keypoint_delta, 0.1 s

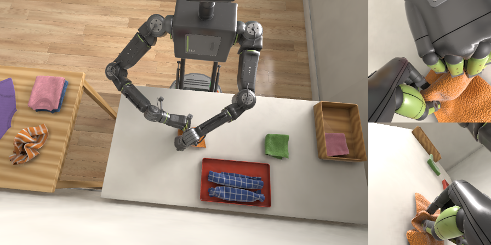R 13 1089 306, 39 89 -24, 91 -41 -2, 0, tips 13 36 124, 16 55 127, 7 45 62, -10 43 56, -22 42 51. L 20 1095 219, 42 91 1, 91 -42 -1, 3, tips 15 -29 125, 17 -50 125, 6 -45 63, -10 -43 56, -22 -42 51. Base. Camera 1125, 0 96 29, 100 0 0

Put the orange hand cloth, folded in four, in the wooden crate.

R511503499506499500505498500t504521492i505474489m500500500r500500500l501499500 L512502499497501500505497500t502475492i503519492m500500500r500500500l500500500 B500500500
